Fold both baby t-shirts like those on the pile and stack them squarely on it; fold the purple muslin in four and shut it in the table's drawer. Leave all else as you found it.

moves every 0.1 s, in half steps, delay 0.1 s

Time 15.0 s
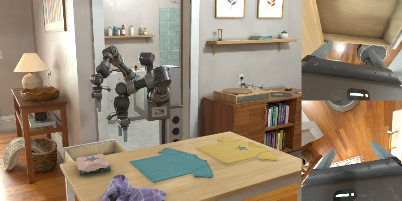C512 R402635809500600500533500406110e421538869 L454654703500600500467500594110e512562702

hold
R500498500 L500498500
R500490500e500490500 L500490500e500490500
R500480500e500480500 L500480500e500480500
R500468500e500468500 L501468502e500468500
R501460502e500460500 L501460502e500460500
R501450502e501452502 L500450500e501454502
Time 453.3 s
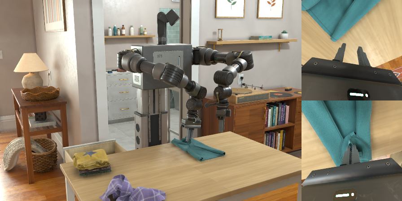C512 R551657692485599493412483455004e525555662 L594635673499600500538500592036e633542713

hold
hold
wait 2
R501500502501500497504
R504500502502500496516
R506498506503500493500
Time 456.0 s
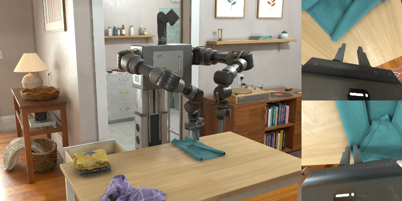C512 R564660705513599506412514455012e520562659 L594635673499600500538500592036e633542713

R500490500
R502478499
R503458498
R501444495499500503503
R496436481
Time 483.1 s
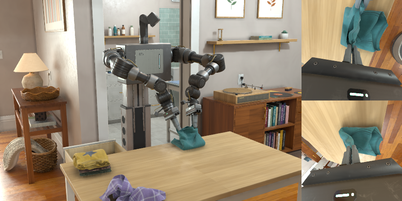C512 R537640694542586470459547578004e457549695 L561641707500586449460547578005e607551774

R486528527482500490500 L485528525482500492500
R486530527483500491500e499534505 L488530526482502492500
R488534526482500492500 L488534526482502492500e499538510
R489536525480500491500 L489536525480500491500
R492538521482500490500 L489536521483500491500
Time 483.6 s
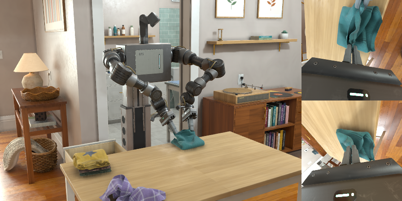C512 R534648700548577458464561570004e455557696 L558648713505576436464561570005e608560776

R490538518485500490500 L490538518486500492500
R491536512487500494500e499538510 L494534513487500494500
R493532509490500494500e494538510 L496534512490500494500e489528502
R497524507493500497500e491534508 L497524507492500498500e494526506
R499514503496500498500e491522505 L498516504495500499500e498522508
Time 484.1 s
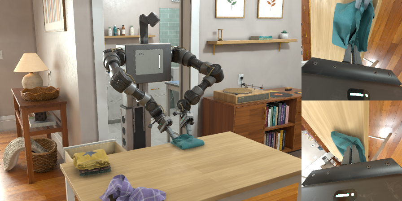C512 R532657704553568450468571563004e454568698 L556657716510569428468571563005e606568777

R499508503e498512504
Re501504502
hold
hold
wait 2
R500500500e497506502 L498502501
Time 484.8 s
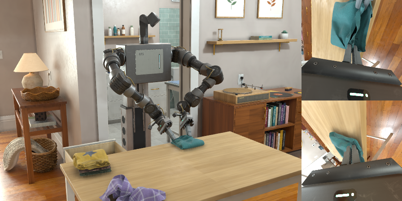C512 R532658704553568449468572562004e453571699 L556658717510567427468572562005e605571778

R500502500e492510502 L498504501e502512508
R500504500e492510502
hold
hold
hold
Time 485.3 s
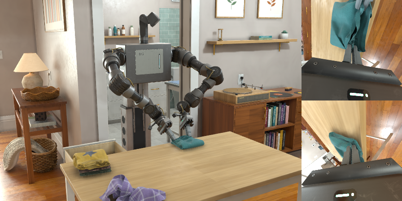C512 R532659704553568449468572562004e452572700 L556659717510567427468572562005e606572779

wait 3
R500502500 L500502500
hold
hold
R500502500
hold
L500502500
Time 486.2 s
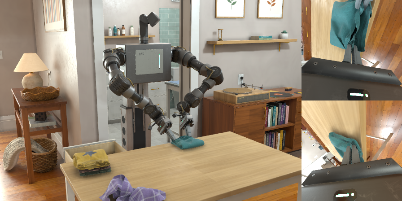C512 R532659704553568449468572562004e452572700 L556659717510567427468572562005e606573779

R500502500
hold
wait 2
R500502500 L500502500
hold
hold
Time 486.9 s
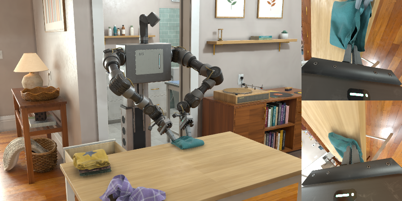C512 R532659704553568449468572562004e452572700 L556659717510567427468572562005e606573779

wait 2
R500502500e496506500 L500502500
Re492512502
R499502503e488514503 L500502500
R499502503e488514503 L498502501
R498502504e492510502 L498504504
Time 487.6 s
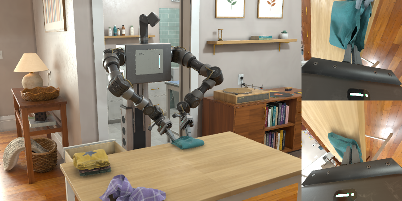C512 R532660704553568449468572562004e451574700 L556659717510567427468572562005e606573779

R497500507 L495502508
R494500513 L494502513
R491502517 L491502517e503514510
R491500520 L491502520e506518515
R491500520 L489502521e506518515
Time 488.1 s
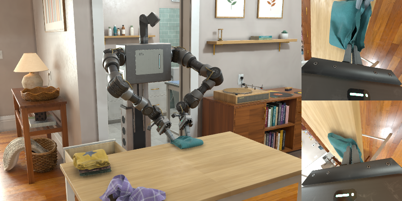C512 R530660707553568449468572562004e450576700 L554660720510567427468572561005e606575781

R494500513 Le503512510
L499502505
hold
hold
R500498500497500499510 L500498500499500498500
R500494500496498498512 L500494500496502498510
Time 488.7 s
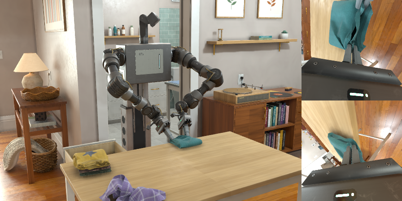C512 R529660709553568449468572562004e450576700 L553660721510567427468572562005e606576782

R503490501492498495500 L498490501492502498500
R501488502490498492511e528484500 L497488502489502497509e486484480
R498492508488498491500e544486507 L492492507488502496500e475490473
R494496513486498492500e551494511 L493496511487502494500e464496470
R494498517487498494500e527530521 L491500517487500494500e466524485
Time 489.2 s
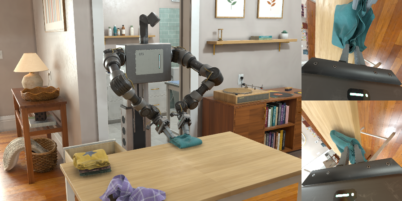C512 R529658710558561445471578556017e458573701 L552658722511561422471577557017e602573776

R491502520488500496500e490574529 L491500520487500494500e476562514
R487504522490500494500e477598539 L486504523488500496500e477590535
R486502523487502494500e487598549 L488502523487500494500e467596538
R489502516489502493500e499576545 L495502519487498494500e473586544
R492502507e501544530 Le493572555
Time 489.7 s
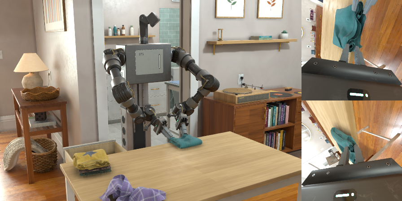C512 R527658715560554441474583549017e455588708 L550658727513554417475583550017e597587781

Le512562567
R502500499497500499500 L502500499e517554571
Le513552573
Le509552574
Le504550572
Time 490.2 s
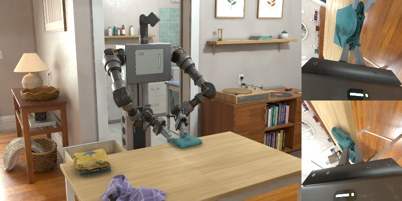C512 R526658716561551439476585546017e455593711 L550658728515551415476585547017e598602796

Le496548572
Le489546572
Le484546570
Le478544569
Le473544567
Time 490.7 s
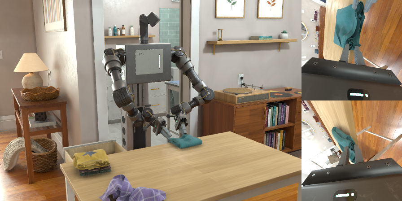C512 R526658716561550439476585546017e455593711 L550658728515551415476585547017e597614814

L500498500e467542566
Le461540563
Re491504501 Le461534556
Re466522506 L500500500
Re443540513
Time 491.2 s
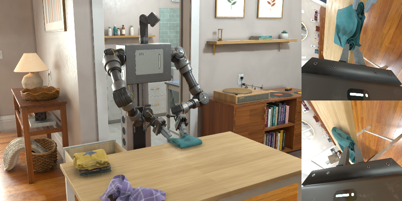C512 R526658716561550439476585546017e455594711 L550658728514551415476585547017e589624829

Re432548522
Re431550529 L500500500
Re434550534
Re439548539
Re444548543
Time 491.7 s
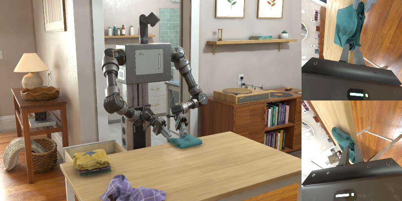C512 R526658716560551439476585546017e440604717 L550658728514551415476585547017e588625831

Re447546548
Re450546553
Re455544557
Re460544561
Re464542565
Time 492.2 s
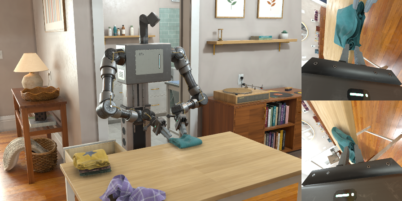C512 R526658716561551439476585546017e427616729 L550658728514551415476585547017e588625830

Re469540570
Re475538571 L498500501500500500503
R496500509496500498500 L495502508496500498500
R491502517490500494503 L491502517491500496500
R489502521489500493500 L490502522489500493500
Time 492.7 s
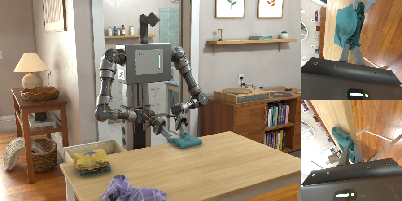C512 R526658716561550438476586546017e421625744 L549658729514550415476586546017e587625831

R489502521490500494500 L491500520490500494500
R492500514492500495500 L492500514492500495500
R496500509495500499500 L496500509
R498500504 L498500504497500499500
hold
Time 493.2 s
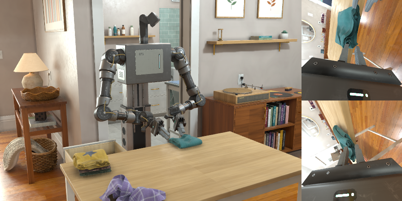C512 R523659720563543435479590539020e419627749 L547659733516543411480589540020e584627835

hold
hold
hold
R499500505498500497506 L497500507497500499506
R498502513495500496522 L493502511493500497523
R497506518490502494500 L489506516490498494500
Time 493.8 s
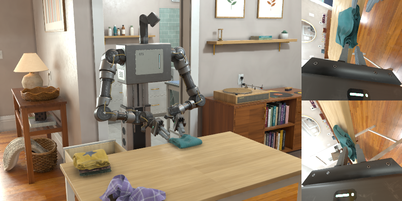C512 R523659721563541434481591538039e419628751 L547659734516541410481591538028e583628836

R496506521486502492522 L489506516486498492532
R496508516483500491500 L491508512483500491500
R500510507483500491519 L494510506482500490518
R505512497482500490500 L501512495480500491500
R509512488483500491505 L506512487483500491506
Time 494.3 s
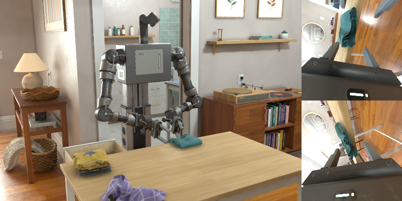C512 R523661724565529430487595527075e420630756 L545661736519529406487596526075e579629839

R508510486487500494500 L508510486487500494500
R508506486491500496500 L506508487
R504504491 L504504491496500498500
hold
hold
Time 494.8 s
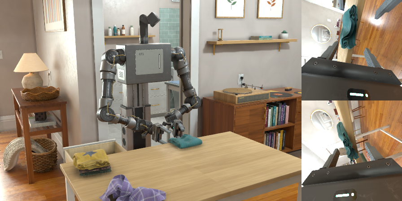C512 R524663722566520428491598518080e422630757 L546663733520520404491598518080e576630837

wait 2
L502500499
R502498496 L502500496
R505498492 L505500492
R506500490 L504500488
R506500490 L504500488
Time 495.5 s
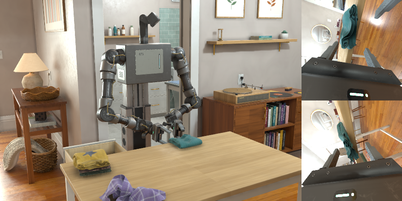C512 R525662721566520428491598518080e423630756 L547663732520520404491598518080e577630837

R506500490 L504500488
R506500490 L506500490
R506500490 L506500490
R507500489 L506500490
R507500489 L504500488
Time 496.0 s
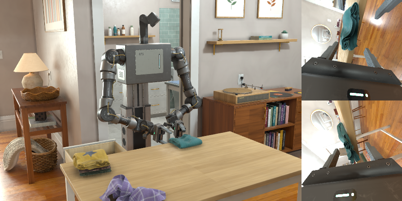C512 R526662718566520428491598518080e424630755 L548663730520520404491598518080e577630835

R506500490 L504500488
R506500490 L504500488
R506500490 L506498490
R507500489 L506498490501500502500
R506500490 L506500490
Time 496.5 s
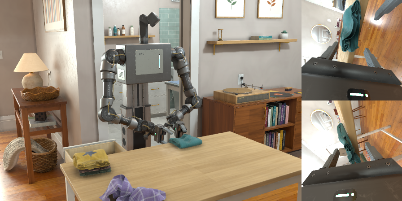C512 R528662716566520428491598518080e425629754 L549663727520520404491598518080e577629833

R506498490 L504500488
R506500490 L504500488
R506500490 L504500488
R506500490 L506500490
R506498490 L506500490
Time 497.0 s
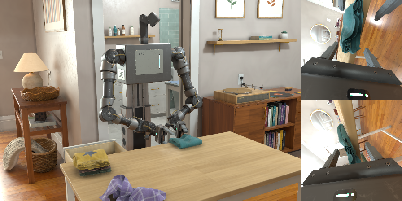C512 R529663713566520428491598518080e426629753 L551662724520520404490598519080e578629831

R505500492 L504500491
R502500496
hold
hold
hold
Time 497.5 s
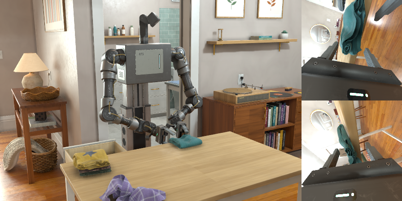C512 R530662711566520428491598518080e427629752 L551663722520521404490598519080e578629830

R500496500500500500491 L499496503498500501491
R500492500501500502482 L499492503498500501482
R500490500 L499490503
R500490500500500500482 L500490500499500498473
R498492501 L500490500
R498492501500500500492 L500492500500500500492e506496494
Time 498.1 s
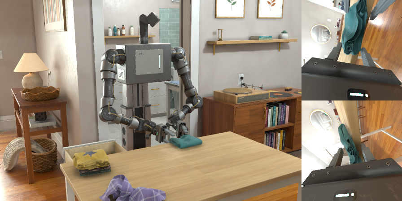C512 R530661712566520428490598519053e427629751 L551661722520520404490598518053e578629830

R500492500 L500492500
R500492500500500500492 L500492500500500500492
R500492500 L498492501
R500492500500500500493 L498492501500500500490
R500492500 L500492500500500500490
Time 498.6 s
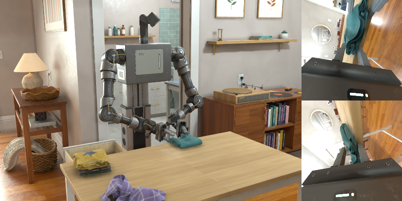C512 R530659712566520428490598519037e426628751 L551659722520520404490598518037e579628830

R500494500500500500496 L502494499500500500497
R502496499 L502496499
R503496498500502500495 L501496497500500500493
R502496496
R501498497500500500500 L501498497
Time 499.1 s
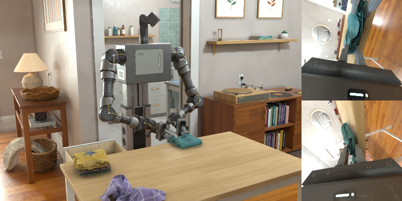C512 R530658711566520428490598519021e426628751 L551658722520520404490598518020e580628830

L501498497
hold
hold
R502500499500500500493 L500500500500500500494
hold
hold
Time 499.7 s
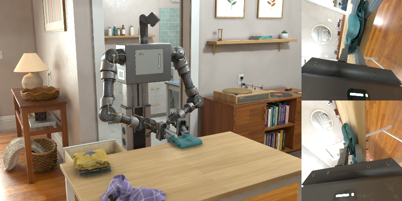C512 R531657711566521428490598519021e426628750 L552657722520520404490598518020e580628829

hold
R500500500500500500494 L500502500500500500494
R500502500
R500504500500500500495 L502504499
R500504500 L502504499
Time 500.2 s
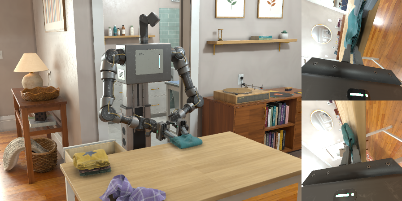C512 R531657711566520428490598519008e426628750 L552657722520520404490598518009e580628829

R500504500 L500504500
hold
L500502500
hold
hold
hold
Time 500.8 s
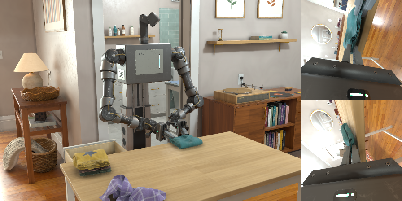C512 R531658711566520428490598519005e427628750 L552658721520520404490598518009e580628829

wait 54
R500494500503500501500 L500492500503500501500
R500484500507500503500e496492481 L500484500507500503500
R501470497514500508500 L501470497516500507500
R501460495521500511500 L501460495522500510500
R505452492526500512500 L502450492526500512500
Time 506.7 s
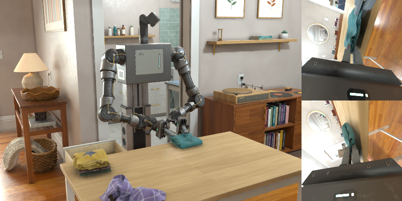C512 R531654710565527429487596525005e426627748 L552654721519527406487596525009e582627829

R504450491529500513500 L502450492529500513500
R507450489530500515500 L504450488530500515500
R507454489531500517500 L505454485531500517500
R510460485530498515500 L508460482528502516500
R509464483526498512500 L509466483526500512500
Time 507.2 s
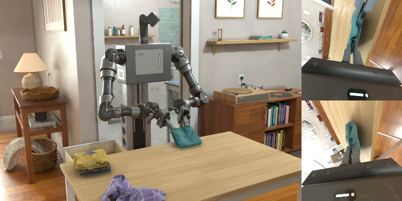C512 R532643708560551439476585547005e426622739 L552643718515551415476585547009e589622823

R505474485520500509500 L509474488520500509500
R503484493513500506500 L505484492513500506500e490506503
R501494497507500503500 Le491508508
hold
R500500500503500501500 L498500501501500502500
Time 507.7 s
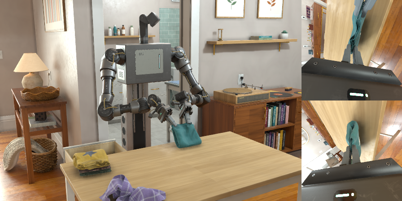C512 R533638705557562446471577557005e427621736 L554638716511562422471577557009e591621821

hold
hold
hold
hold
hold
Le513490495
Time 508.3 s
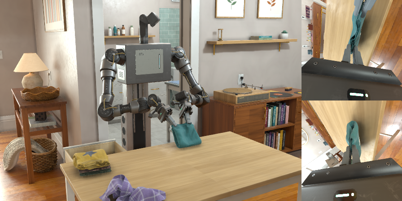C512 R533638705557562446471576557005e427622738 L554638716511562422471577557009e590621821

Le542470480
Le565448464
Le569436456
Le563432453
Le555428451
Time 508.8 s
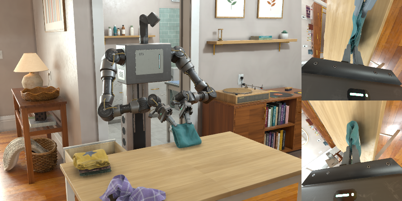C512 R534638705557562446471576557005e427622738 L554638716511562422471577557009e600612815

Le545428450
Le537426448
L498502501503502501500e528426446
L498502501e522424443
Le514422441
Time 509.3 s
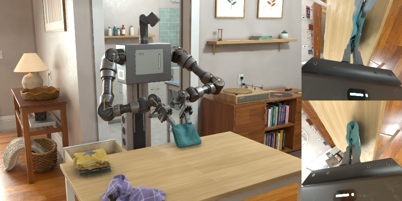C512 R534638705557562446471576557005e427622738 L554638716511562422471577557009e613589799

Le505420439
L499502503e495418438
Le487414435
Le474412434
L500502500e465412433
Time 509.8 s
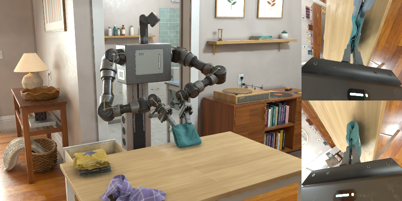C512 R534638705557562446471576557005e427622738 L554638716511562422471577557009e613572786

Le466430446
hold
L503502501
hold
hold
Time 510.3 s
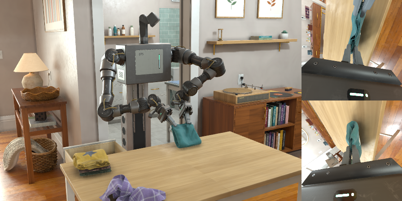C512 R533638705557562446471576557005e427622738 L554638716511562422471577557009e607558775

hold
Re496484477
Re492462444
Re491442422
Re496438423 L500500500
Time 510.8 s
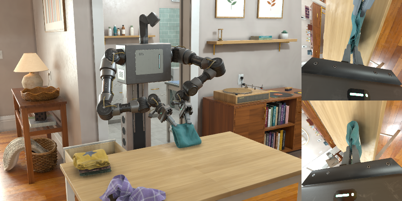C512 R533638705557562446471577557005e426618732 L554638716511562422471577557009e607558775

Re504436428
Re508434432
Re516432437
Re522430443
Re528428449
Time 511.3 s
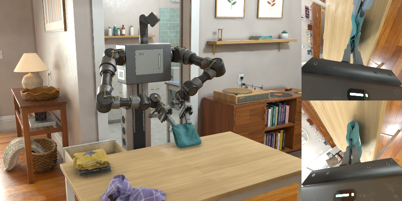C512 R533638705557562446471577557005e428601713 L554638716511562422471577557009e607558775

Re532428453
Re540426458
R499502503e547422462
Re555418467
R501502502e561418473
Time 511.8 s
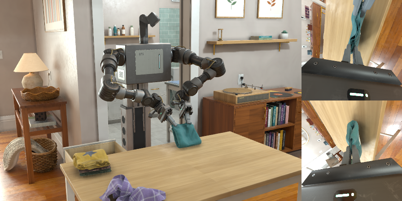C512 R533638705557562446471577557005e437580701 L554638716511562422471577557009e607558775

Re568416481
Re572416488
R497502499e552438494
hold
hold
